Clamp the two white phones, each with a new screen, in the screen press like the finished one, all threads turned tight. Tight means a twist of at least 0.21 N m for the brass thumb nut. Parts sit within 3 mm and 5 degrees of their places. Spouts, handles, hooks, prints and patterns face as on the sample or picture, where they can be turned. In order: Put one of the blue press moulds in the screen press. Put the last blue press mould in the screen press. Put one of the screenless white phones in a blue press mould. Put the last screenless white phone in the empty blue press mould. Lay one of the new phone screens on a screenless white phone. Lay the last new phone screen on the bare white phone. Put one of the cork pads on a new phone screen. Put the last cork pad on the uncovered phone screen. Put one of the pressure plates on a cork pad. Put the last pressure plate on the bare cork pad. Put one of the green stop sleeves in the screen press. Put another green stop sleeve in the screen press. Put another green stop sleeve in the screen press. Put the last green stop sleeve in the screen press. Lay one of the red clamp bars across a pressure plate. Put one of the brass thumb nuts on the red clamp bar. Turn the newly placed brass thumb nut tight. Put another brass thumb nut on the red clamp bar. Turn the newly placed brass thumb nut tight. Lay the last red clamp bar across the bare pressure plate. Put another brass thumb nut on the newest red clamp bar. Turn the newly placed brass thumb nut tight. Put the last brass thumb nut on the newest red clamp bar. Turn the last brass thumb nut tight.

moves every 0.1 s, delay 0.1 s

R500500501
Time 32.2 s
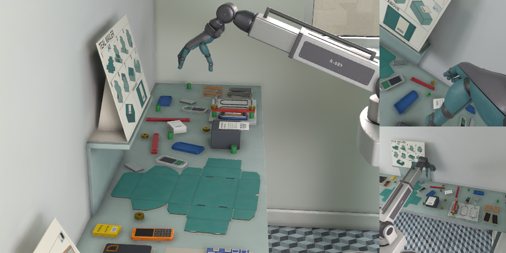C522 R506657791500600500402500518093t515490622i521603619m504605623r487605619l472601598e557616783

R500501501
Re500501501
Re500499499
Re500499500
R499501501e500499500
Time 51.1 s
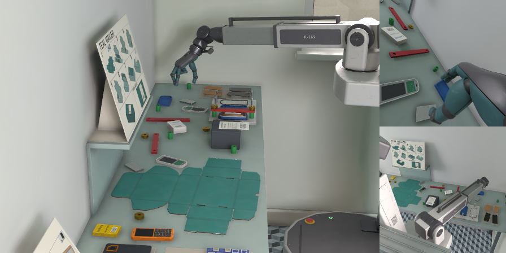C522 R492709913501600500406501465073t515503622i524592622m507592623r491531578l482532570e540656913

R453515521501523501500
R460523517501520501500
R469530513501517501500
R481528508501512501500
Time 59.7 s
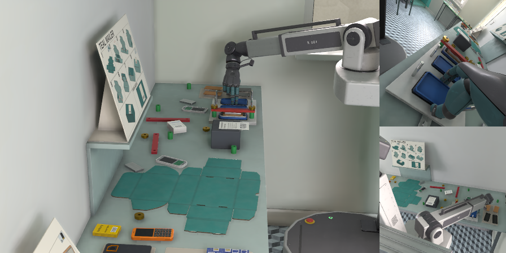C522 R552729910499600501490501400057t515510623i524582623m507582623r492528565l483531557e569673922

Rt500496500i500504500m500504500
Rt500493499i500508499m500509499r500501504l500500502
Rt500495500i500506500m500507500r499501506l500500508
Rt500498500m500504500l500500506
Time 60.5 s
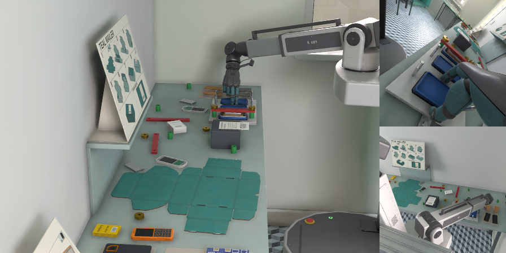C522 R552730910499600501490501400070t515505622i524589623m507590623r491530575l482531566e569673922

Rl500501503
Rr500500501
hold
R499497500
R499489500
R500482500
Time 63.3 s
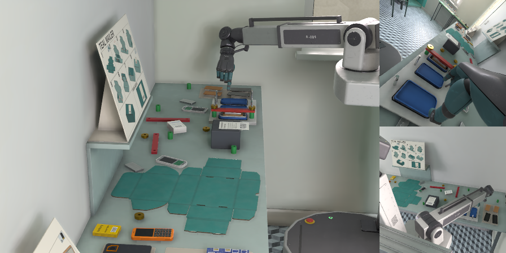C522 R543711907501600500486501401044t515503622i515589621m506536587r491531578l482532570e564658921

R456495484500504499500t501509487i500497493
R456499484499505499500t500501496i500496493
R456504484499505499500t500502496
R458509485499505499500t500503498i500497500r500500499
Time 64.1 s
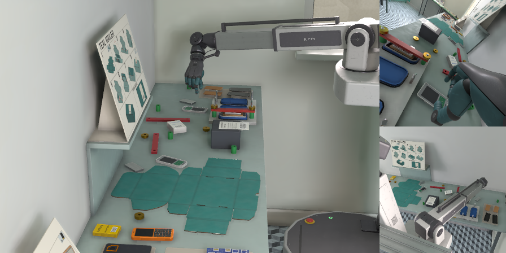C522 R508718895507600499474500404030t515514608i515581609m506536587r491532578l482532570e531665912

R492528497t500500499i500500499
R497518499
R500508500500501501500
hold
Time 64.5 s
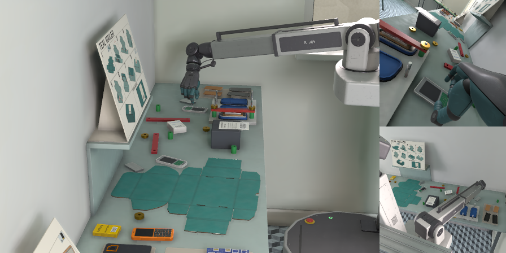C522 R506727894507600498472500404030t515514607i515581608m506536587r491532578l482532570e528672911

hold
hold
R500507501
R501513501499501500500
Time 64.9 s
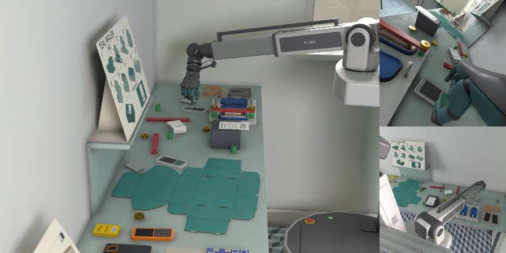C522 R506727894507600498471500404030t515514607i515581608m506536587r491532578l482532570e529672911

R501518500
R501519500
R500515500
R500510501
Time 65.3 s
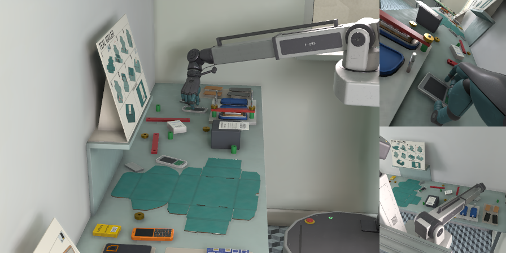C522 R507734894507600497471499404030t515514607i515581608m506536587r491532578l482532570e529678912

R500505500
hold
hold
Rt501504499i501496497
Rt501506498i501495497
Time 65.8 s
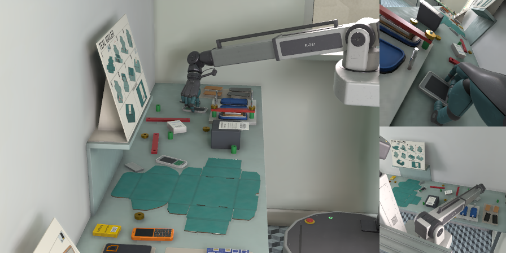C522 R507736894507600497471499404029t515515607i516581608m506536587r491532578l482532570e529681912

hold
Rt500501500i500499500
Rt499502500i500496500m500499497r500499497l501500498
Rm500498496r500499496l501499497
Rt501505499i501495498m500498496r500499496l501499496
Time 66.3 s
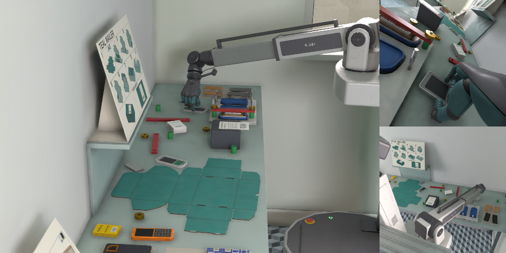C522 R507736894507600497471499404024t516518606i516578606m506536586r491531578l482532570e529681912

Rt501506498i501495498m500499496r500499496
R499500501r500499496l501500498
Rt500506499i500495499m500500497r500499496l501500498
R500499500i501493498m500499497r500499496l501500498
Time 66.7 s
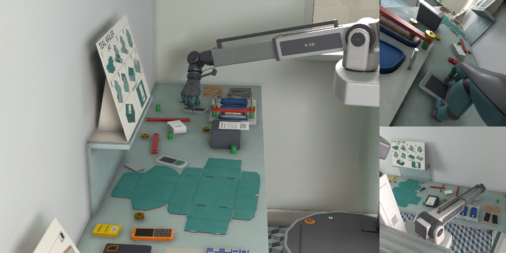C522 R507736894507600497471499404021t517519606i517577605m506534581r492530573l482531565e529681912

R500499500t500507498i501492498m500499496l501500498
Rt500508498i501491498m500499496r500500496l501500498
hold
R500499500t500509497i501490497m501500497r500500496l501500498
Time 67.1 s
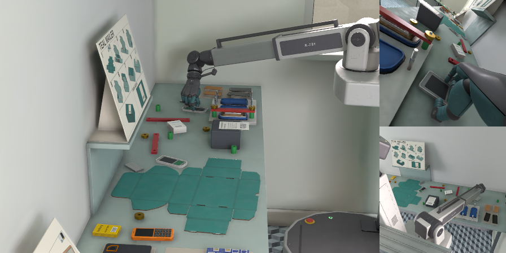C522 R507736894507600497471499404021t516519606i516577605m506533576r492529569l483531562e529680912

Rt500510497i502489496m501500497r500500496l501500498
Rt500511497i502488496m500500496r500500496l501500498
R499495500
R500486500m500499497r500500497l501500498
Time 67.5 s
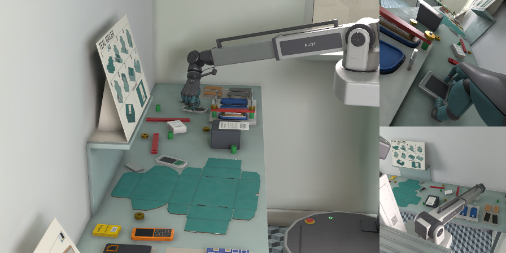C522 R507735894507600497471499404021t516519607i517577605m507533573r492529566l483531559e529680912

R501473500500499500500
R503459500500498500500
R509451500500497500500
R519449498500496500500
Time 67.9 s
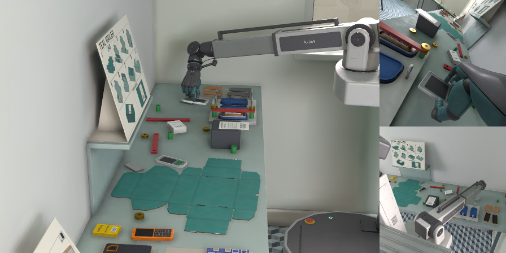C522 R509720894507600498473500404020t516519607i517577605m507532570r493529564l483531557e531666911

R530456497500495500500
R542467495500494499500
R550481494500494499500
R554493493500495499500
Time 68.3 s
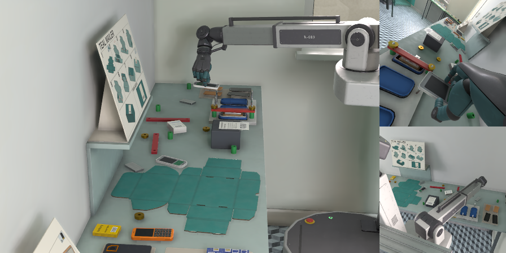C522 R522706892507600499480500402020t516519607i517577605m507532570r493529564l483531557e540655909

R554507493499495499500
R551521494499495499500
R541532495500495499500
R528541496500495499500
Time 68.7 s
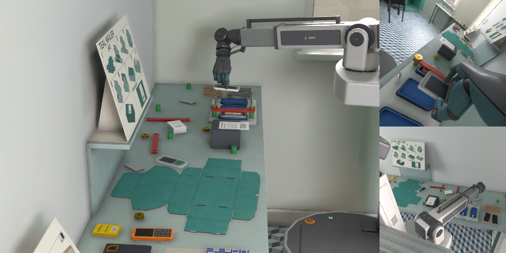C522 R544710889507600499486500401020t516519607i517577605m507532570r493529564l483531557e559656905

R515541498500496500500
R506532500
R502519501
R500508500
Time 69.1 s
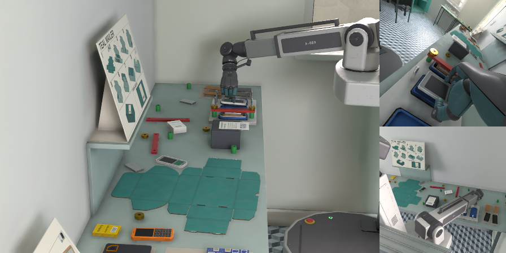C522 R550726888507600499491500400020t516519607i517577605m507532570r493529564l483531557e565670904

R500502500
hold
hold
R499501500500499499500
R499503500500499497500
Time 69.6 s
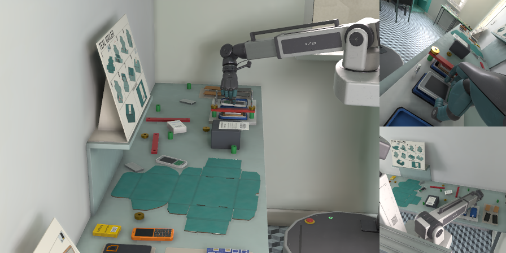C522 R550726888507600499491500400020t516519607i517577605m507532570r493529564l483531557e565671904

R499505499500499496500
R499506499500499496500
R499506500500499497500
R499506500500499498500
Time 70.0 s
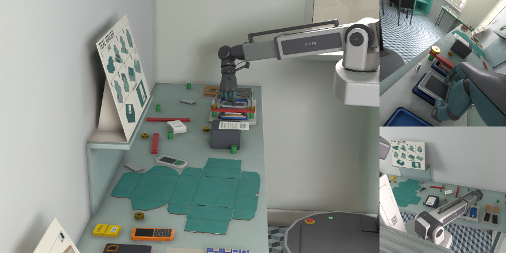C522 R550728888511599499492500400020t516519607i517577605m507532570r493529564l483531557e563672904

R499505500
R499504500
R500503500
R500503500
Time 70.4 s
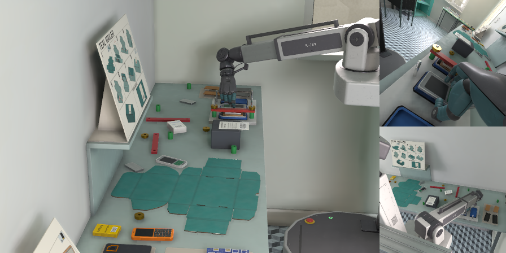C522 R550730888513599499493500400020t516519607i517577605m507532570r493529564l483531557e562674904

Rt500506498i501494498
Rt501500500i500501500r500499500l499500500
Rt500499500r500500501l500500501
Rt500499501r500501500l501500500
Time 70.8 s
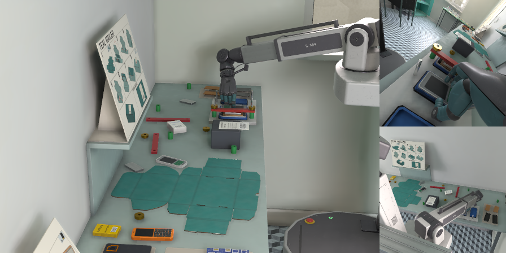C522 R550731888513599499493500400020t516519606i517577605m507532570r493529564l483531557e562675904

Rt499498501i499502500m500500502r500501501l501500501
Rt499497501i499503501m500501508r499501505l500500506
Rt499497500m500502509r499501505l500501505
Rm500502508r499500503l500501504
Rt500497500r500500503l500500502
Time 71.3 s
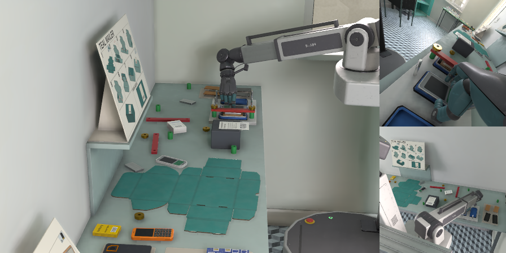C522 R550731888513599499493500400025t516516607i516580606m507533578r492530570l482531562e562675904

Rr500500502l500500502
Rr500500502
Rl500500502
Rt500501500m499501502r500500502l500501502
R499495500m499501504r500501503l500501502
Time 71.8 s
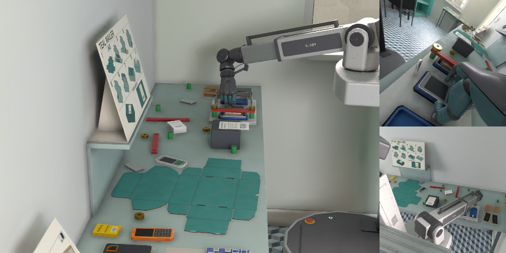C522 R550731888513599499493500400028t516514607i516580606m507534581r492530572l482531564e562675904

R499486500m499501505l500501502
R497475494500501500500t500499500i500501501m500501504r499501504l500501505
R492465484500503500500
R486464472500504500500i500500501
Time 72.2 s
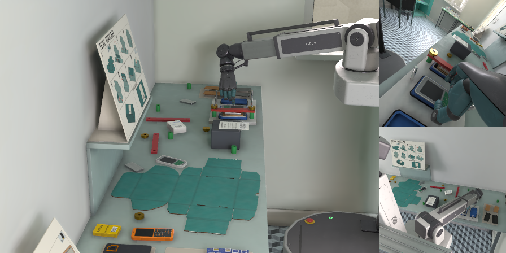C522 R549724886513599499492500400028t516515607i516581607m506535586r491531576l482532568e562670903

R480472460499504500500i500500501
R477482452499504501500l500500501
R476491449500504501500
R475496448500505501500
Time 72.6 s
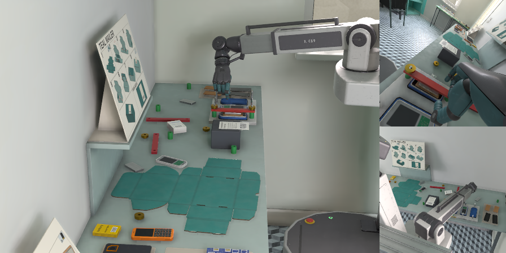C522 R539713866512599499486501401029t516514607i516581608m506536586r491531578l482532570e556659886

R474499447499506501500
R474500447499506501500
R475500448499506501500
R475500448499506501500
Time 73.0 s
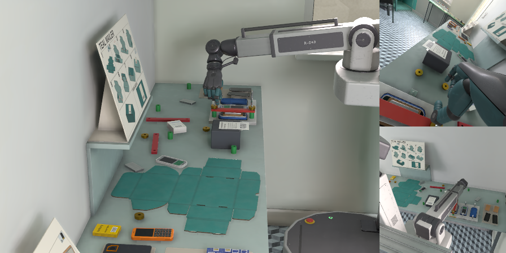C522 R529712844512599498478501402029t516514607i516581608m506536586r491531578l482532570e549659868

R474501447500506501500
R474501448500506502500
R475500448499506502500
R475500448499506501500
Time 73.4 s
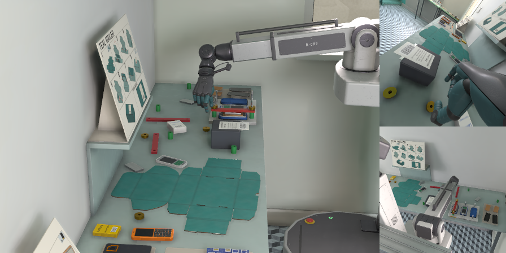C522 R519712825510599498471501404029t516514607i516581608m506536586r491531578l482532570e544659854

R475501447499506501500
R474501447500506502500
R475501448500506502500
R475501448500506501500
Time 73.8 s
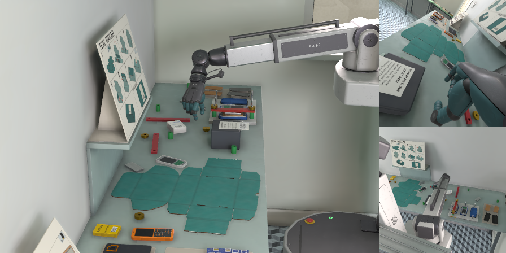C522 R509712803509600497463501407029t516514607i516581608m506536586r491531578l482532570e537659835

R474501448499506501500
R474501448499506501500
R474501448499505502500
R475504448500505502500
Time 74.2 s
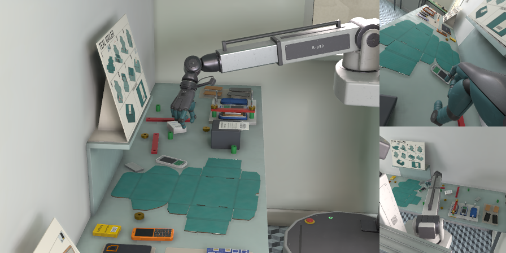C522 R497712778508600496455500410029t516514607i516581608m506536586r491531578l482532570e526659811

R475509449500505501500
R477517453500505501500
R480526461500504501500
R486530472499503501500
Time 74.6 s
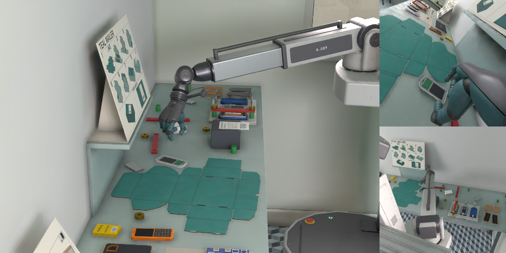C522 R489717760507600497450501413029t516514607i516581608m506536586r491531578l482532570e520662797

R492527486499502501500
R497518496
R499509500
hold
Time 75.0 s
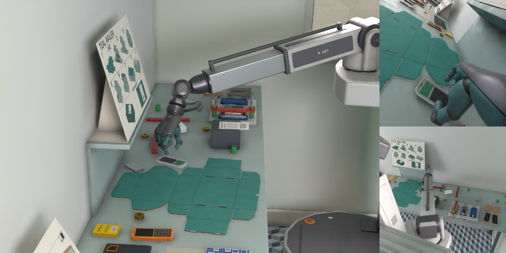C522 R486727755506600496448500414029t516514607i516581608m506536586r491531578l482532570e517672790

hold
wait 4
R500499502
hold
hold
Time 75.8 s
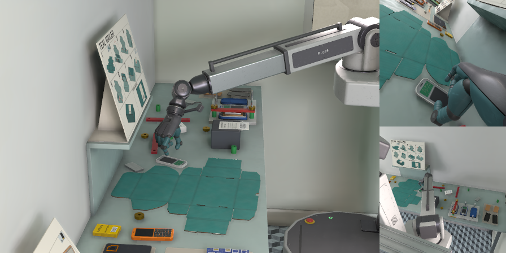C522 R486726755506600496448500414029t516514607i516581608m506536586r491531578l482532570e517672790

hold
R501506501
R501513501
R501518501
R500519501501500500500
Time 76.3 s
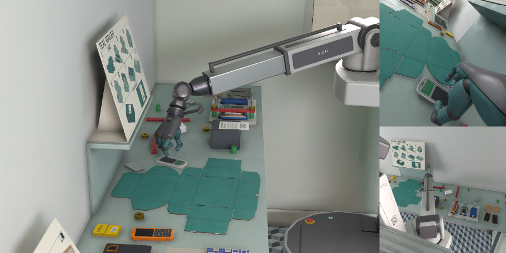C522 R486729755506600496448500414029t516514607i516581608m506536586r491531578l482532570e517674790

R500516501
R500510501
R500505501
hold
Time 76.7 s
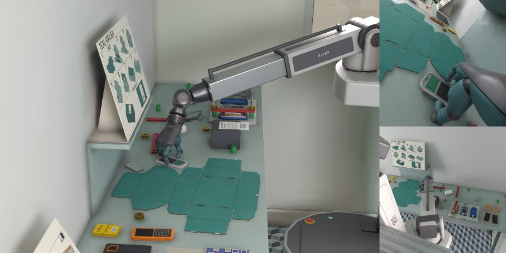C522 R486736755506600497448500414029t516514607i516582608m506536586r491531578l482532570e517680790

hold
Rt500502499i500498497
Rt501506498i501495497
hold
Rt500501500i500499500
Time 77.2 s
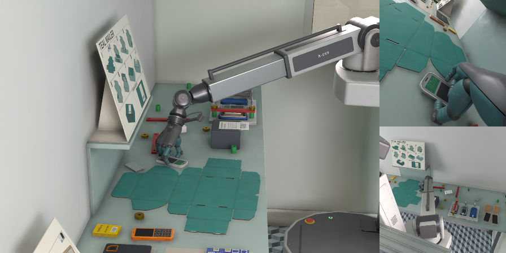C522 R486736755506600497448500414026t516516607i516580606m506536586r491531578l482532570e517680790

Rt499502500i500496499m500500499r500500498l501500500
Rt499503500m500499497r500499496l501500498
Rt500504499i501495498m500499496l501499497
R500500501t501505499i501495499m500498496r500499496l501499497
Rm500499496r500499496l501499497
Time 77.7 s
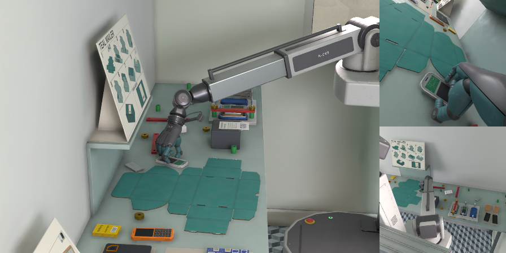C522 R486736755506600497448500414022t516518606i516577605m506535584r491531576l482532568e517680790

R500499501t501506498i501495499m500499496r500499496
Rt500507498i500494499r500499496l501500497
R500498501t500507498i501493498m500499497r500499496
Rt500508498i501491498m500499497r500499496l501500497
